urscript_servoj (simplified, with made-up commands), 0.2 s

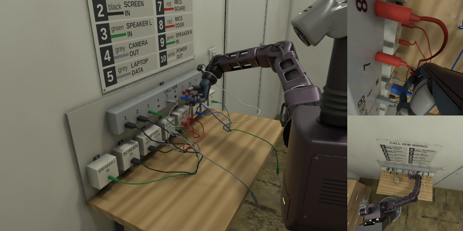R joints -14 113 -10 72 -11 69 -83, 465 -449 1067, 67 74 -10, -15 0 -99, 3, tips 13 27 91, 15 48 94, 5 38 53, -9 36 47, -19 36 43. Torso joints 626. Base. Camera 194 498 1422, 30 -87 -40, -95 -31 -5
servoj([-0.2441, 1.9645, -0.1808, 1.2501, -0.1872, 1.1987, -1.4429])
rq_move(245)
set_thumb([0.013, 0.027, 0.091])
set_index([0.015, 0.048, 0.094])
set_middle([0.005, 0.038, 0.053])
set_ring([-0.009, 0.036, 0.047])
set_little([-0.019, 0.036, 0.043])
set_torso([0.626])
set_base([0.000, 0.000, 0.0000])

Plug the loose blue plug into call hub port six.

servoj([-0.3472, 1.9701, -0.0936, 1.1940, -0.1702, 1.2174, -1.4455])
rq_move(255)
set_thumb([0.017, 0.047, 0.079])
set_index([0.020, 0.028, 0.079])
set_ring([-0.008, 0.036, 0.046])
